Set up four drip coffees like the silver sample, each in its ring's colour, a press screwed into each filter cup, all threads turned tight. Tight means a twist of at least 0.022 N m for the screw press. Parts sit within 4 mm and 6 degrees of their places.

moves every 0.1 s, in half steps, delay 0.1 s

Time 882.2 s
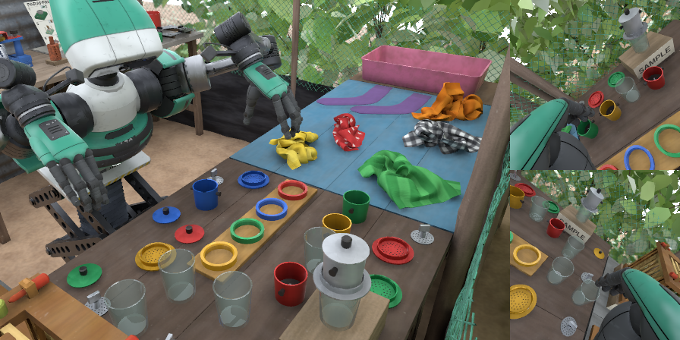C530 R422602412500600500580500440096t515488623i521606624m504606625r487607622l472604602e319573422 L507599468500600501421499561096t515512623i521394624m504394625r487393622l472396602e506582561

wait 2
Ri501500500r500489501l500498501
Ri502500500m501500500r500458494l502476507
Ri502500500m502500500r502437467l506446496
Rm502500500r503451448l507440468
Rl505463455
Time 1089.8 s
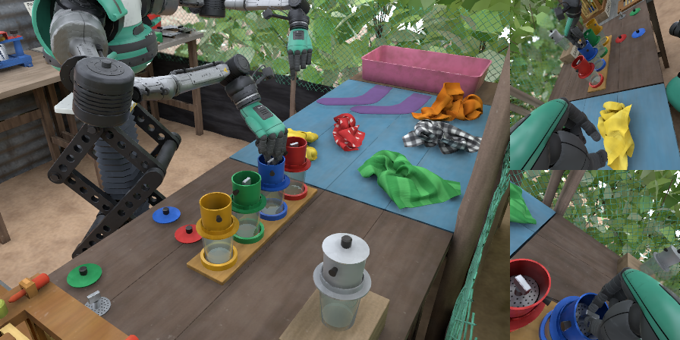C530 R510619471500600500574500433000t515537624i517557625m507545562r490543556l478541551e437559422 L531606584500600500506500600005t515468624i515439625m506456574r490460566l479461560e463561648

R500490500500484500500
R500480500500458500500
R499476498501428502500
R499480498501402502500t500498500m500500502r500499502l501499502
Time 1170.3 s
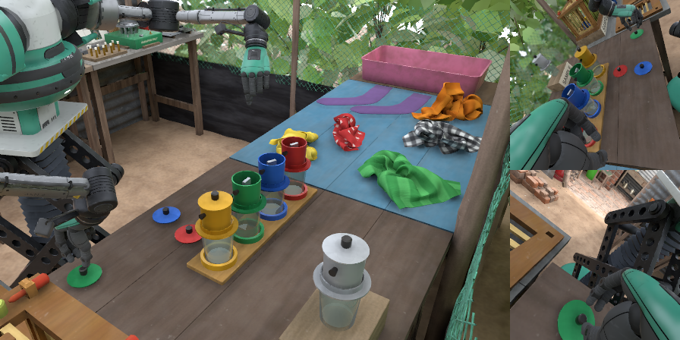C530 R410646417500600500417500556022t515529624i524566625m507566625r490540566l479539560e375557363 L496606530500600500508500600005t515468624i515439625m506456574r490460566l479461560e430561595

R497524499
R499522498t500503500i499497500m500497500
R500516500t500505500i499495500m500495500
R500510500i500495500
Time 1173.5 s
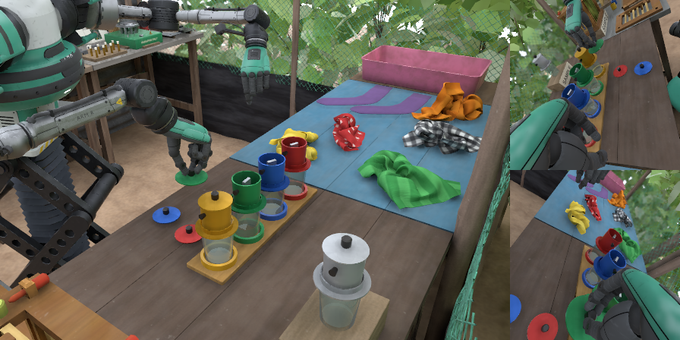C530 R468610448499600500582501557007t516535624i524557625m507558625r490542556l478542551e392563367 L496606530500600500508500600005t515468624i515439625m506456574r490460566l479461560e430561595

R603470504499572498500t499511497r499501500
R600476503498570497500
R582496504498560497500
R559518502497548499500
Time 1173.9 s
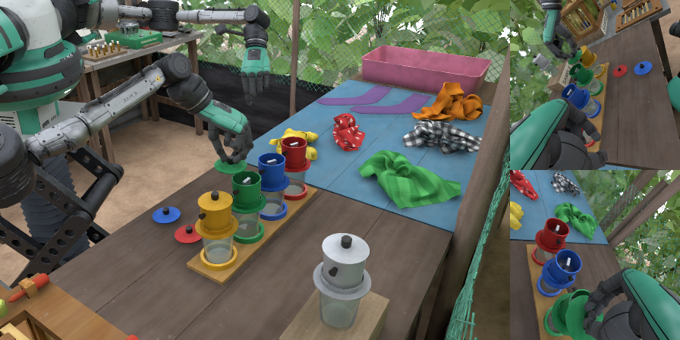C530 R489604449499600501599501510007t515535624i524556625m507558625r490543556l478542551e409570378 L496606530500600500508500600005t515468624i515439625m506456574r490460566l479461560e430561595

R532520501497530499500
hold
hold
hold
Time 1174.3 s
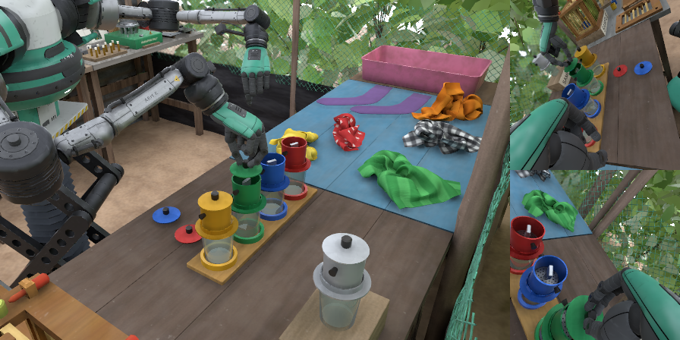C530 R495607449499600501600501492007t515535624i524556625m507558625r490543556l478542551e416573385 L497606530500600500508500600005t515468624i515439625m506456574r490460566l479461560e430561595

R500500500
hold
hold
R502500499
hold
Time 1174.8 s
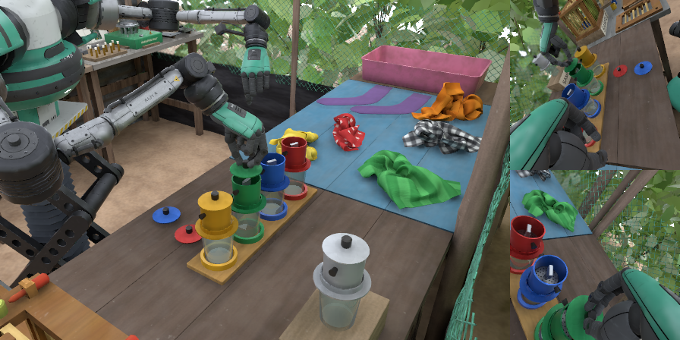C530 R495607449500600500600500492007t515535624i524556625m507558625r490543556l478542551e416573385 L496606530500600500508500600005t515468624i515439625m506456574r490460566l479461560e430561595

hold
hold
R498508504497500499500
R496516505493500500500
R498520504
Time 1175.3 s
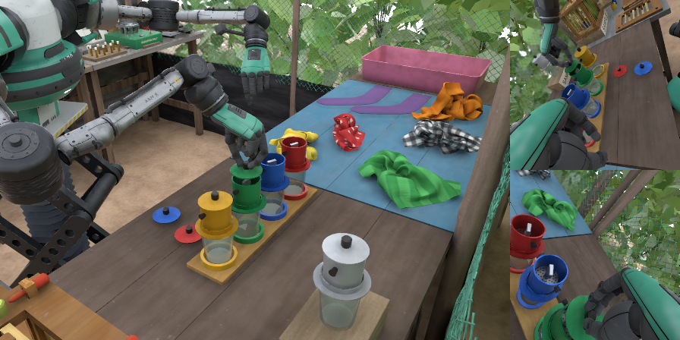C530 R495608449500600499600500492007t515535624i524556625m507558625r490543556l478542551e416574386 L496606530500600500508500600005t515468624i515439625m506456574r490460566l479461560e430561595

R498518501
R500514500
R500510500t500509497i499497499m499495497e501496497
R500506500t500503499i500499500m500498499
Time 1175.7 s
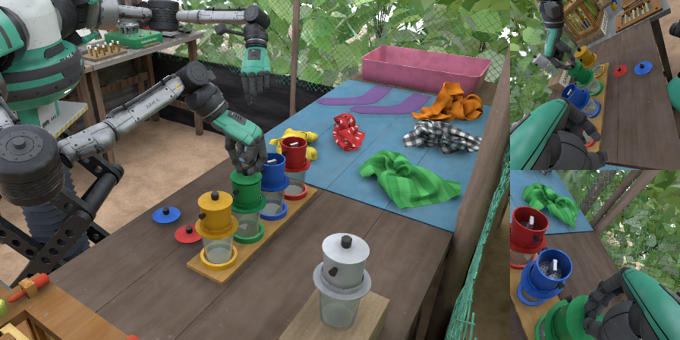C530 R495612450500600497600500492007t515535624i524556625m507559625r490543556l478542551e416575386 L496606530500600500508500600005t515468624i515439625m506456574r490460566l479461560e430561595

R500504500t500499500i500501500m500501500
Rt500499500i500501500
Rt500498500i500502500m500502500
Rt500498500i500503500m500502500
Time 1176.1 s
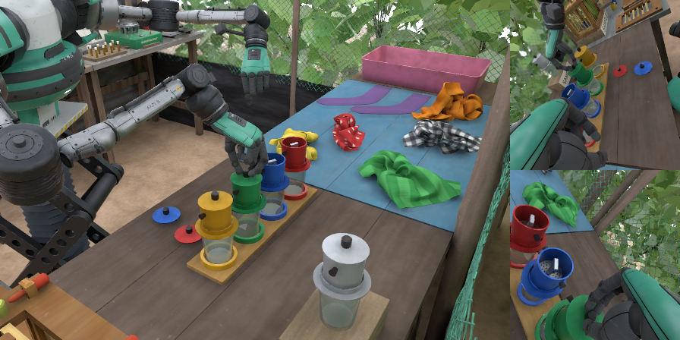C530 R495613450500600497600500492011t515533624i524558625m506560625r490543556l478542551e416574386 L496606530500600500508500600005t515468624i515439625m506456574r490460566l479461560e430561595

Rt500495500i500506500m500506500r500499501l500499501
Rt500496500i500506500m500504500r500498504l500500503
Rr500499503l501498505
R498498501r500499506l500499503
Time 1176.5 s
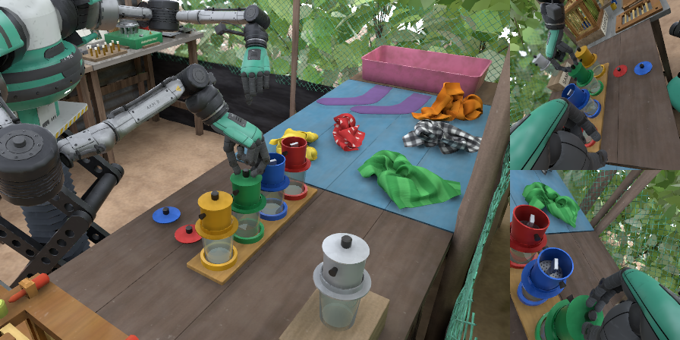C530 R495613450500600497600500492021t515529624i524564625m506565625r490541559l478541553e416574386 L496606530500600500508500600005t515468624i515439625m506456574r490460566l479461560e430561595

R497498499r500499505l501498504
Rr500499505
Rr500500502l501499503
Rr500500502
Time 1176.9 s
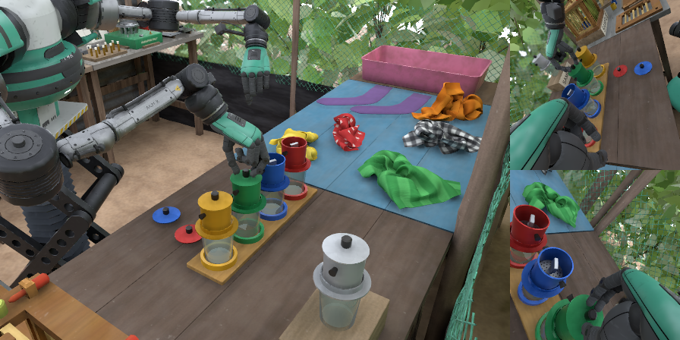C530 R495612450500600497600500492021t515528624i524565625m506565625r490540565l479539558e416574386 L496606530500600500508500600005t515468624i515439625m506456574r490460566l479461560e430561595

hold
R500486500
R498462501500502500500
R479458509500508500500
R448480522500516500500
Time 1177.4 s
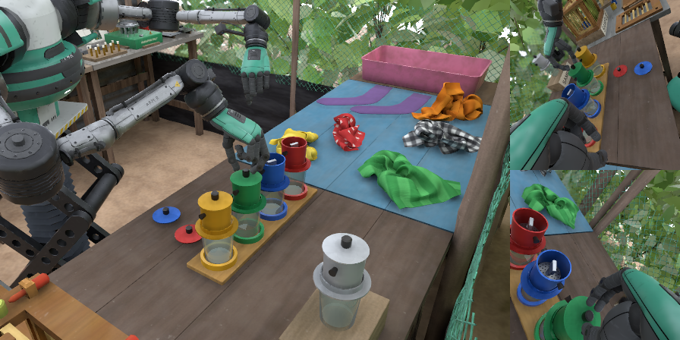C530 R494609450500600497600500492022t515528624i524565625m506565625r490540566l479539559e417573386 L496606530500600500508500600005t515468624i515439625m506456574r490460566l479461560e430561595

R426510529502520499500
R420536531502520499500
R420552531500520500500
R422558530501520502500e490532514
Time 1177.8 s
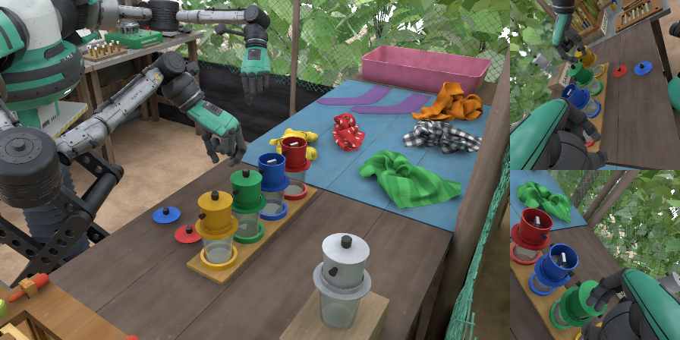C530 R481610455500600498598499479022t515528624i524565625m506565625r490540566l479539559e415577386 L496606530500600500508500600005t515468624i515439625m506456574r490460566l479461560e430561595

R424560531501520502500e491532515
R426560529500520500500
R425560528500520500500
R423560529500520500500
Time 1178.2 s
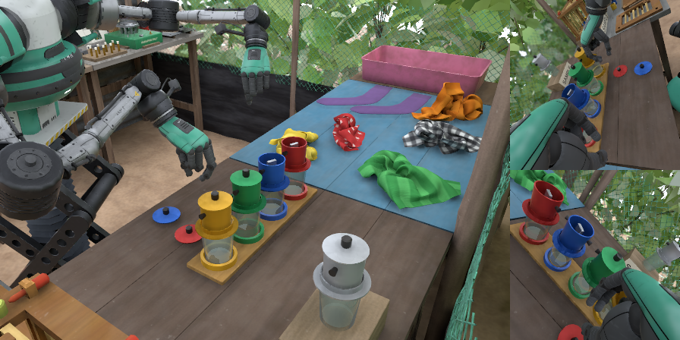C530 R464622461500600499593499464022t515528624i524565625m506565625r490540566l479539559e413584390 L496606530500600500508500600005t515468624i515439625m506456574r490460566l479461560e430561595

R426562529501520502500
R429566527501520502500
R444566520500518500500e483536528
R462560515500514500500e487526520
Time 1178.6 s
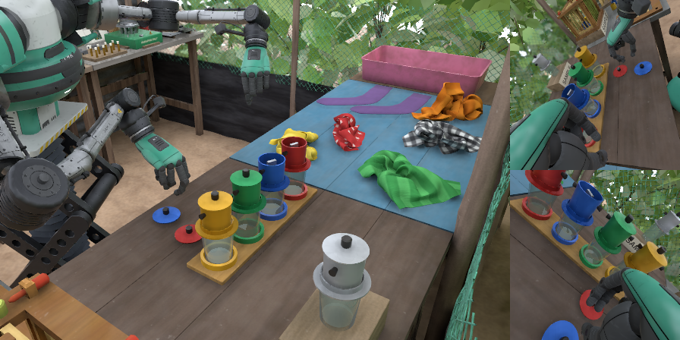C530 R449636467500600500587500450022t515528624i524565625m506565625r490540566l479539559e408595396 L496606530500600500508500600005t515468624i515439625m506456574r490460566l479461560e430561595

R481542508500510500500
R492520503
hold
hold
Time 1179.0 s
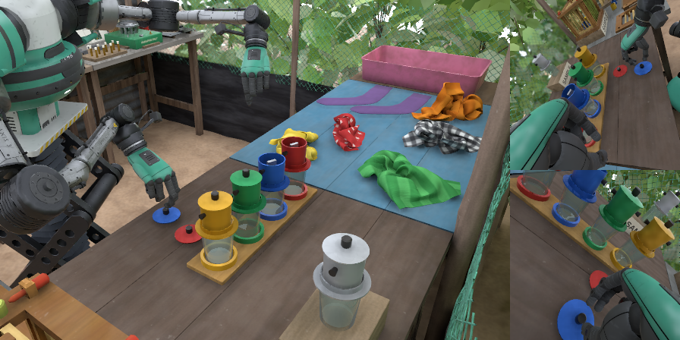C530 R443645469500600500582500443022t515528624i524565625m506565625r490540566l479539559e406599399 L496606530500600500508500600005t515468624i515439625m506456574r490460566l479461560e430561595

hold
R500508500
R503520501
R501526502
R500522500t500503500i500498500m500497500
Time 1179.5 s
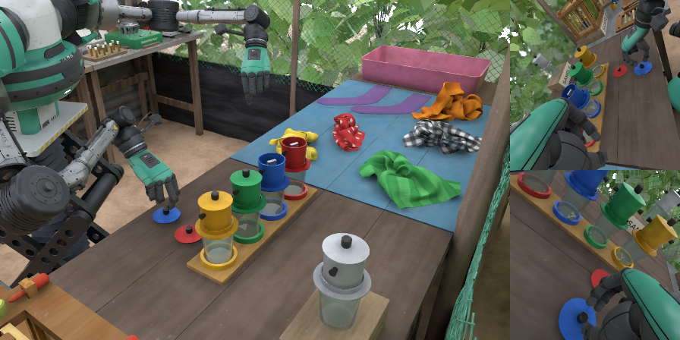C530 R443647469500600500583500444022t515528624i524565625m506565625r490540566l479539559e405599399 L496606530500600500508500600005t515468624i515439625m506456574r490460566l479461560e430561595

R500516500t500505500i500496500m500495500
R500510500i500496500m500495500
R498506501t500504500i500495500m500495500
Rt500504500i500495500m500495500
